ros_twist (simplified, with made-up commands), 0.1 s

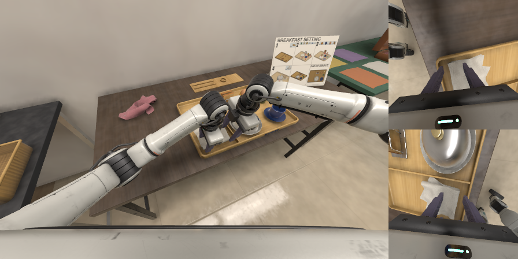R 500 -154 894, 15 11 -98, -91 -38 -18, 62. L 456 -47 875, 18 2 -98, 92 34 17, 62. Base. Head 0 52. Camera 146 0 1361, 62 0 -78, 0 -100 0

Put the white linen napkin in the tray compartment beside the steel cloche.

right_twist: {linear: {x: -0.004, y: -0.001, z: 0.079}, angular: {x: 0.00, y: 0.00, z: 0.00}}
right_gripper: {position: 0.062}
left_twist: {linear: {x: -0.024, y: 0.047, z: 0.082}, angular: {x: 0.01, y: -0.02, z: -0.31}}
left_gripper: {position: 0.062}
cmd_vel: {linear: {x: 0.000, y: 0.000}, angular: {z: 0.00}}
head: {pan: 0.00, tilt: 0.00}
